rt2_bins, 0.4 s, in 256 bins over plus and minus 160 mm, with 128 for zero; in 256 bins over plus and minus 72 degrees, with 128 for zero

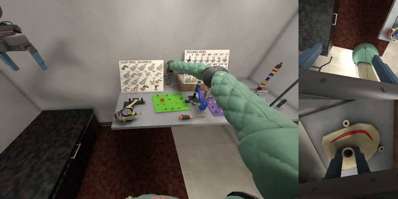R 1059 -277 823, 0 0 -100, -5 -100 0, 27. L 603 498 1233, 0 0 -100, 0 -100 0, 110. Base. Head -4 41. Camera 130 -3 1427, 75 -5 -66, -7 -100 0

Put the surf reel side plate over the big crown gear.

0 127 128 136 128 128 128 254 128 128 128 128 128 128 0 128 128 128 128 128
